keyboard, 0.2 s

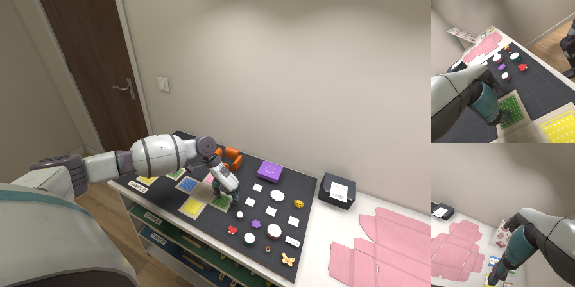R 695 190 65, 0 100 0, 63 0 77, 119, tips 21 -14 152, 30 130 154, 6 130 155. L 42 688 522, 0 100 0, -87 0 50, 25, tips 21 -26 153, 22 -90 155, 8 -54 93. Base. Head 39 37. Camera 724, 0 60 80, 100 0 0

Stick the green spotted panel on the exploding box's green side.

L> f1 s1
